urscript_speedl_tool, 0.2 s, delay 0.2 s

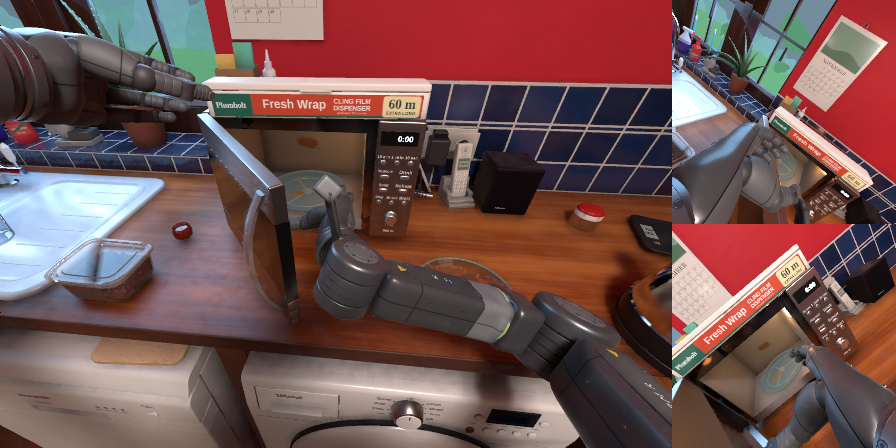R -58 281 431, -72 24 64, 66 0 75, 96, tips 15 -26 115, 21 120 115, 4 121 117, -13 121 113, -28 116 93. L -161 68 341, 73 35 58, 62 0 -78, 48, tips 15 -16 124, 21 -78 125, 4 -78 125, -13 -79 121, -28 -81 109. Base. Head 0 34. Camera 1391, 0 60 80, 100 0 0

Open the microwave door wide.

speedl(in_tool([0.036, -0.195, 0.137, 0.17, 0.01, -0.03]), a=5) # right
rq_move(0) # right
set_thumb([0.000, 0.000, 0.000]) # right
set_index([0.000, 0.000, 0.000]) # right
set_middle([0.000, 0.000, 0.000]) # right
set_ring([0.000, 0.000, 0.000]) # right
set_little([0.000, 0.000, 0.000]) # right
speedl(in_tool([-0.001, -0.001, -0.001, 0.03, 0.00, -0.01]), a=5) # left
rq_move(130) # left
set_thumb([0.000, 0.000, 0.000]) # left
set_index([0.000, 0.000, 0.000]) # left
set_middle([0.000, 0.000, 0.000]) # left
set_ring([0.000, 0.000, 0.000]) # left
set_little([0.000, 0.000, 0.000]) # left
set_base([0.000, 0.000, 0.00])
set_head([0.00, 0.00])
